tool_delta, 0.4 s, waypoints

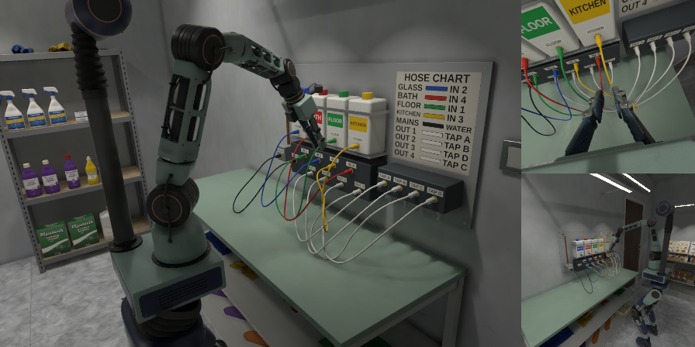R 178 301 1193, 42 86 27, 53 1 -85, 23. Base. Camera 700, -2 32 95, 100 6 0

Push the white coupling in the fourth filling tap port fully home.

R500500500 B499464500
